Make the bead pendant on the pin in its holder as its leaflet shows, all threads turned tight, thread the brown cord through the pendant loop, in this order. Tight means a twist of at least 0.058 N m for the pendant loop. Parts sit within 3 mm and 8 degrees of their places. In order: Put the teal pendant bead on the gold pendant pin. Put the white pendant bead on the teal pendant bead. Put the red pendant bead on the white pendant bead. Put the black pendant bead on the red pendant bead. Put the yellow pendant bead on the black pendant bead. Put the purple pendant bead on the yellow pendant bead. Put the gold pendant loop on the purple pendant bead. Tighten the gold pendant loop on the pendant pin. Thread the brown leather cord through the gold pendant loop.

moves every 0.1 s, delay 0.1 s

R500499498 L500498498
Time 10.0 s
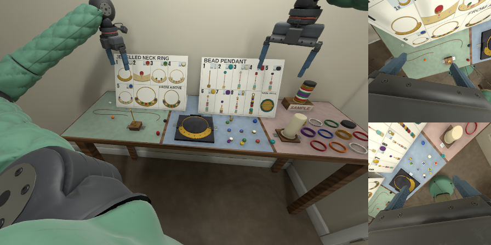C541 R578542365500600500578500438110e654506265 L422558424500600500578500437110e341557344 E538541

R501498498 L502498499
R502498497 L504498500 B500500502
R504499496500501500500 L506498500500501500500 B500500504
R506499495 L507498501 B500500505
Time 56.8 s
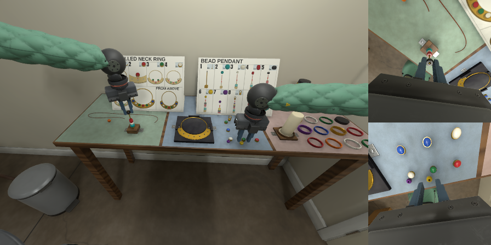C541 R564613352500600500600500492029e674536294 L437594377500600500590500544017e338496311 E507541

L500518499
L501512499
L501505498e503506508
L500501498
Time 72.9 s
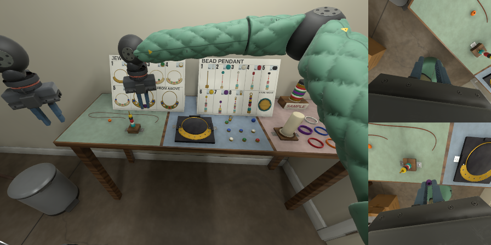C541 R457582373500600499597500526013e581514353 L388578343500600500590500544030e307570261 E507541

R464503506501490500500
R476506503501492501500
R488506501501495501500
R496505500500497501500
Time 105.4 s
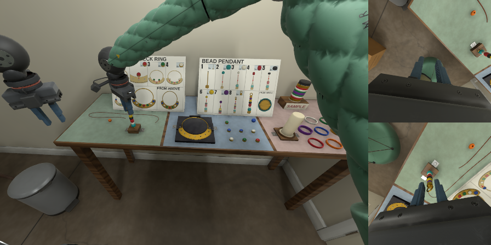C541 R439592376500600500420500560025e549483341 L389578344500600500590500544030e307569261 E507541

R500498498500445499500
R500498499500445499500
R501499500500445500500
R502499499500445500500e505528513
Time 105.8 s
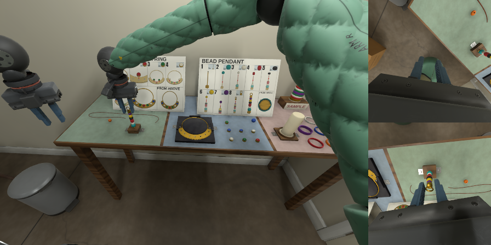C541 R439592376501600500402501482025e555494347 L389578343500600500590500544030e308570261 E507541

R502499499500445500500
R500498499500444500500
R500499499500445500500e501525509
R501499498500445500500
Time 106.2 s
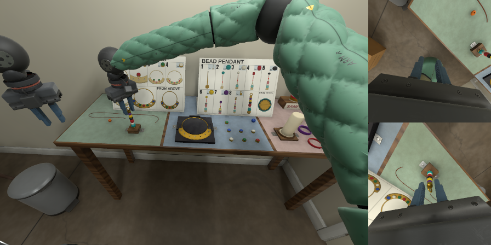C541 R439592376500600500447501415025e559504351 L389578343500600500590500544030e307570261 E507541

R501499498500445500500
R501499499500445500500
R501498499500445500500e499520506
R501498499500445500500
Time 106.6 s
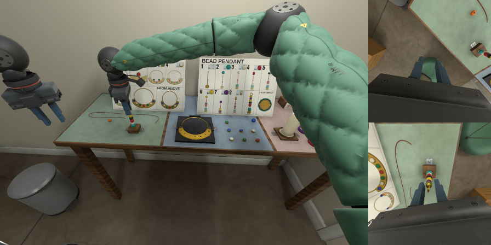C541 R439592376500600500527500404025e562512354 L389578343500600500590500544030e307570261 E507541

R501498499500444500500
R501499499500445499500
R501499499500445499500
R500499499500444500500e496516504
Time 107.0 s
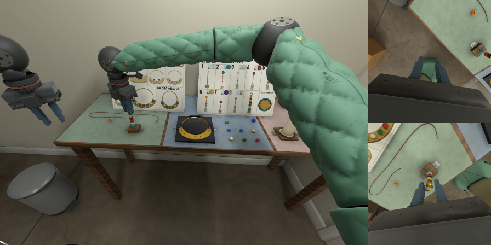C541 R439591376500600500589500454025e563519356 L389578343500600500590500544030e307570261 E507541

R501498499500445500500
R501498498500445500500
R501499498500445500500
R501499499500445500500
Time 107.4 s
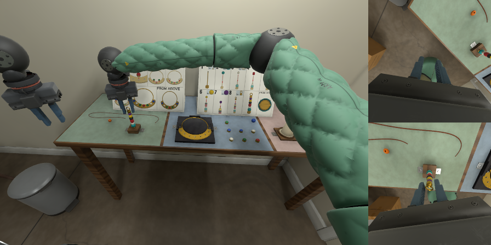C541 R439592376500600500594500535025e564525357 L389578343500600500590500544030e307570261 E507541

R500499499500446500500e495512502
R500499499500453500500
R501498499501464500500
R501498499501480500500
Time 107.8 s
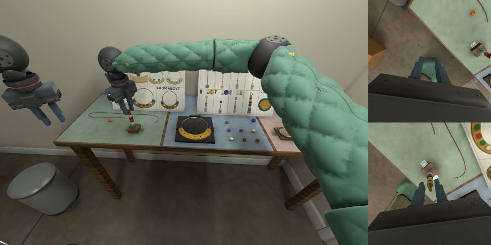C541 R439592376500600500543500590025e564529358 L389578343500600500590500544030e307570261 E507541

hold
hold
R501499499500501500483
hold
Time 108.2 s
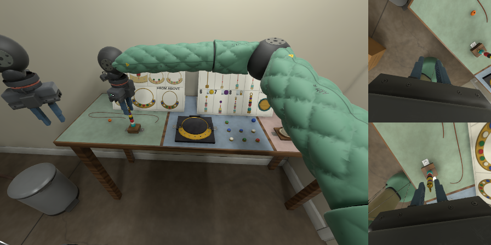C541 R439592376500600501526499597025e564530358 L389578343500600500590500544030e307570261 E507541

hold
hold
hold
R501498499500508500500
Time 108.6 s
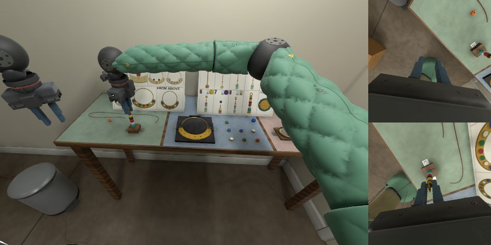C541 R439592376500600501526499596014e564530358 L389578343500600500590500544030e307570261 E507541

R501498499500522500500
R501498499500536500500
R501498499500547500500
R501498499500554500500e492492499
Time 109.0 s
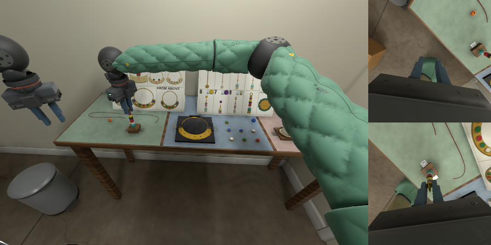C541 R439592376500600500554500584014e564529358 L389578343500600500590500544030e307570261 E507541

R501498499500555500500
R501498499500556500500
R501498498501554500500e492491498
R501498499501555500500
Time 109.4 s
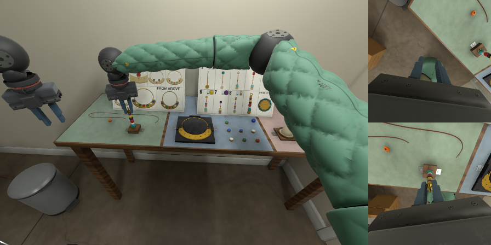C541 R439592376500600500598500518014e564525357 L389578343500600500590500544030e307570261 E507541

R501498499500555500500e492488497
R501498499500556500500
R501498499500556500500
R501498499500555500500
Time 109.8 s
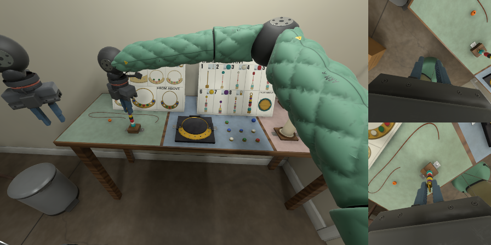C541 R439592376500600500580500440014e562518355 L389578343500600500590500544030e307570261 E507541

R502498499500555500500e491486496
R502498499500555500500
R501498498501554500500
R501499499501554500500
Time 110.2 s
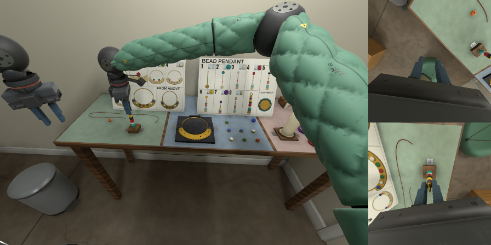C541 R439592376500600500510500401014e561511353 L389578343500600500590500544030e307570261 E507541

R500498499500556501500e488486495
R501498499500554501500
R501498499501554500500
R501498499500555500500e485482492
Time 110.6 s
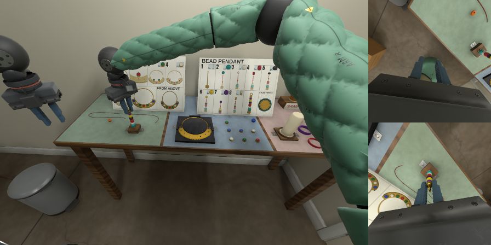C541 R439592376500600500434500425014e559503350 L389578343500600500590500544030e307570261 E507541

R501498499500556500500
R501498499500556500500
R501498499500554500500
R501498499500555500500
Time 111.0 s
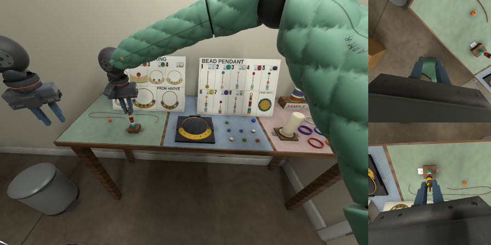C541 R439592376500600500400500497014e555493346 L389578343500600500590500544030e308570261 E507541

R501498499501556500500
R501498499500556499500e475478484
R501498499500555500500
R501498499500550500500
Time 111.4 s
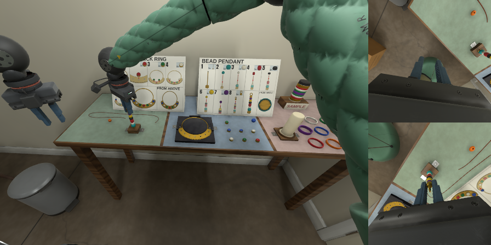C541 R439592376500600501423499564014e548482340 L389578343500600500590500544030e307570261 E507541

R501498499500543500511
R501498499500528500500
R501498499500511500500
hold
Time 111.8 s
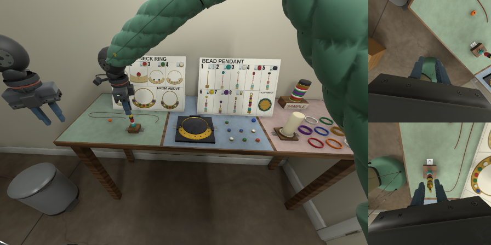C541 R439592377500600500484500599025e541474333 L389578344500600500590500544030e308569261 E507541

hold
R501499498500492500500
R501499498500479500500
R501499499500465500500
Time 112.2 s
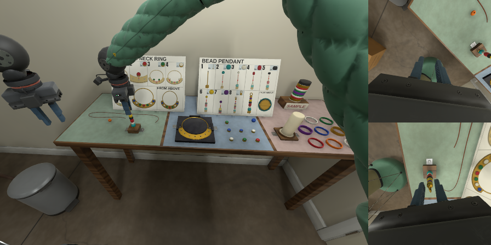C541 R439592376500600500482500598025e542474333 L389578344500600500590500544030e308569261 E507541

R501499500500454500500
R502498500500450500500
R501498499501447500500
R500498498501447500500
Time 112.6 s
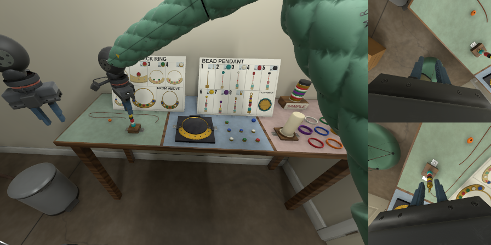C541 R439592377500600500428500569025e548483340 L389578344500600500590500544030e307569261 E507541

R500499498500448500500
R501499499500448500500
R501499499500448500500
R501499499500447499500e502526512
